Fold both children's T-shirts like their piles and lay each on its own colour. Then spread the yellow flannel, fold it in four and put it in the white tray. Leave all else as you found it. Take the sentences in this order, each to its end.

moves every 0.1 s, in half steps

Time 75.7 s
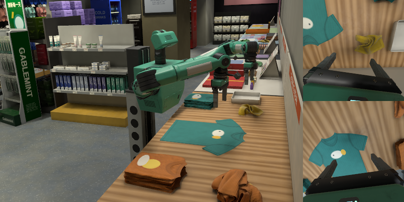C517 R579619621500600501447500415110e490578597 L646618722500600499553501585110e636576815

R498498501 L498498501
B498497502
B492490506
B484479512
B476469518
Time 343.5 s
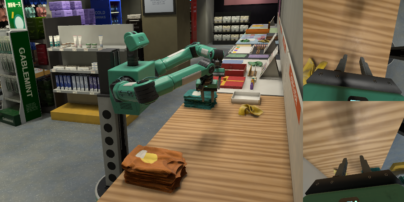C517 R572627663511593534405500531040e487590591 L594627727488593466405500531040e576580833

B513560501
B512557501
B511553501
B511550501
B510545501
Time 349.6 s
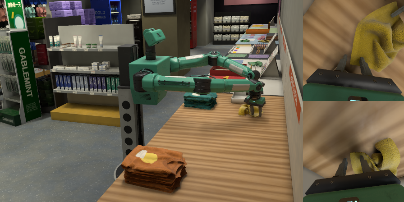C517 R661677725517597519425500566040e565609682 L674675769504597476401500483040e614601854

R498506501
R499506503 L497504499
hold
hold
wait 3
R498506501500500500486 L497506499500500500486
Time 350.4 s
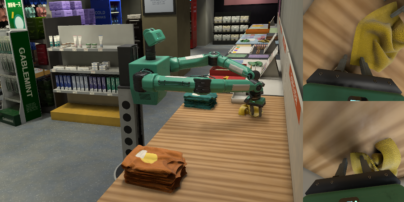C517 R661677725517597519425500566040e565610683 L674675769504597476401500483040e614602854

hold
R500504500 L500504500
hold
hold
hold
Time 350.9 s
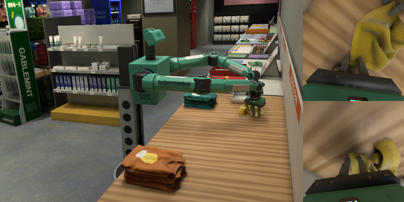C517 R661677725516597519425500566026e565610683 L673675769504597476401499483026e614602854

R500506500499500498490 L500504500501500497490
R500504500499500498490 L500504500501500497490
R499504498499500498495 L501504502499500498495
R499506498
L500506500
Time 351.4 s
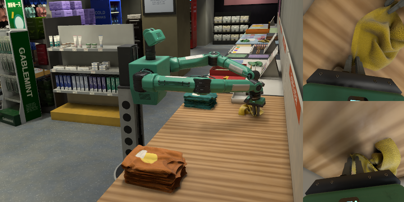C517 R661677725517597519425500566012e565610683 L673675769504597475401500483012e614602854

L500506500502500499500
hold
hold
R499506498498500501494 L500504500500500500494
R499506498498500501494 L500504500500500500494
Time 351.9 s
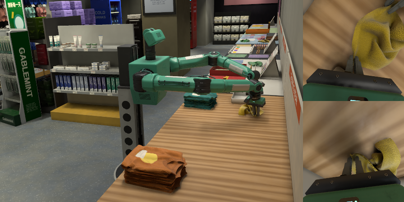C517 R661677725517597519425500566005e565610683 L673675769504597476401500483005e614602854

R499506498500500500494
hold
hold
L500506500500500500490
R497506499500500500490
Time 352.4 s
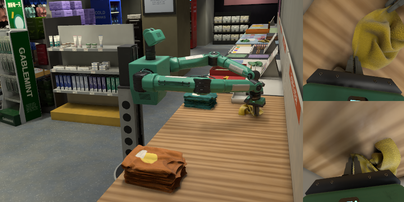C517 R661677725517597519425500566005e565610683 L673675769504597476401500483004e614602854

L498504501
L498504501501500497500
hold
hold
L500506500
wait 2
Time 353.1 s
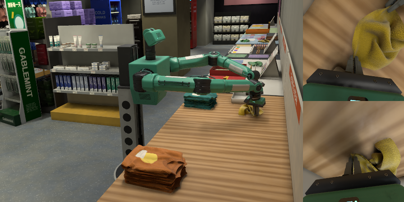C517 R661677725517597520425500566004e565610683 L673675769505597476401500483004e614602854

R497498497 L498498501
R496490495498500501500 L498488501
R494478496 L498476501
R490464496 L494464501500502500500
R484454494497498499500 L492454501
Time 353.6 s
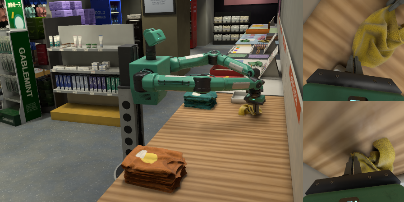C517 R660672724517597518425500566004e564607681 L673670769504597476401500484004e614599855

R483450492 L491450499
R481444491500496500500 L489444500499506503500
R475440487501492502500 L487440499499512503500
R469434483503486501500 L481432495498516501500
R466432482502484499500 L472432490497520499500
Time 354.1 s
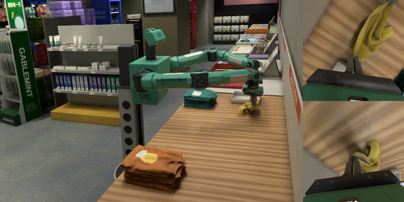C517 R654656721515597520420500560004e560599675 L670654769501597474400500493004e613593857

R462432477502484499500 L468432485497522499500
R458432477502484499500 L462432481498522501500
R455436476502484499500 L458434477498520501500e495470487
R454436474502482499500 L454434474498520501500
R452438475503482501500 L450436475498522501500
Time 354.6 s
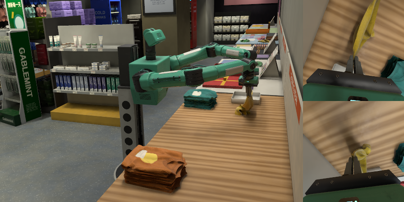C517 R643638714513596524412501547004e551592665 L659636763496596473401500513004e611585857

R450440475503484501500 L450442475498522501500
R448446474502484499500 L450448475498522501500
R445448473502482499500e463482468 L449450476498522501500
R446454475502484499500e464482472 L447454477497516499500
R447458477502488499500 L448458479497512499500
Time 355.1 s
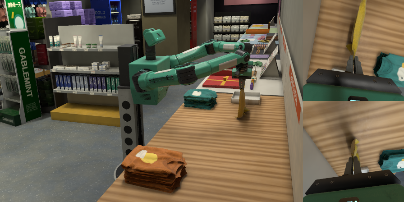C517 R630626708511596527406501535004e540586655 L647624757492596472404500529004e609579855

R444462476 L446462480496508500500
R442462477501498497500 L444464480495504498500
R440464477500498496500 L442464481
R438464476500498496500 L439464480497500497500
R435466475500500496500 L439468478497500497500e490474496
